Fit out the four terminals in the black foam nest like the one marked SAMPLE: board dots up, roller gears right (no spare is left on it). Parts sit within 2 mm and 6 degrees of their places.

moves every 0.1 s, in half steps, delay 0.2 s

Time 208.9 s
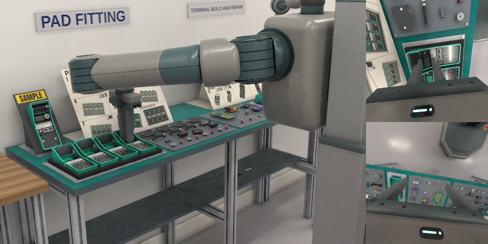C517 R595586713500600500428500430128e675492700 L449630640500600500568500427029e438553556

L500486498
L500464498
L517450507
L544454519500502500500
L579470536500506500500
L606484550
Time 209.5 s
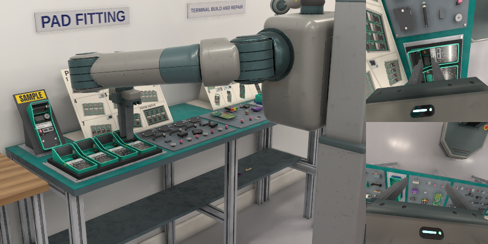C517 R595586713500600500428500430128e675492700 L449626640500600500569500427027e437551556

L623494559500508500500
L631500562500508500500
L633508562500508500500
L631514562500508500500
L625518557500506500500
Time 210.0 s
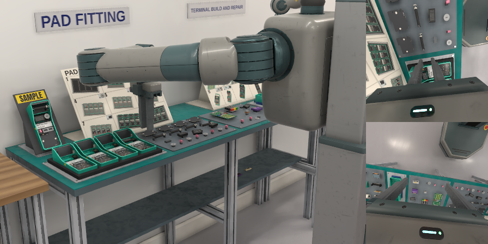C517 R595586713500600500428500430128e675492700 L469623650500600500565500424027e441550570

L612520552500506500500
L593518541
L569516531502504500500e534508554
L544510519
hold
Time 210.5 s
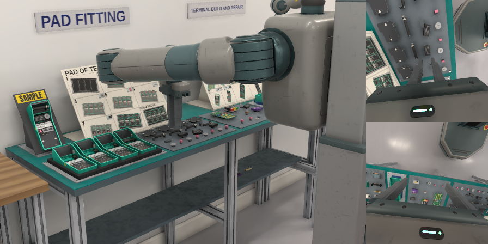C517 R595586713500600500428500430128e675492700 L493626662499600499562500421027e451554589

hold
hold
hold
hold
hold
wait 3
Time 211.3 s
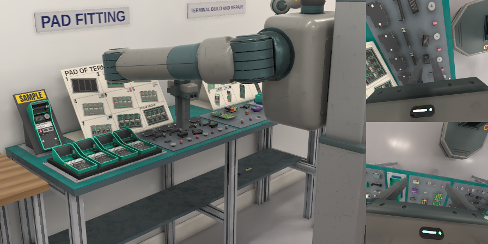C517 R595586713500600500428500430128e675492700 L499628664499600500561501421027e453554593

L498498498
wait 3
L498512498
L498524500
L498532498
L500528498
L500518498
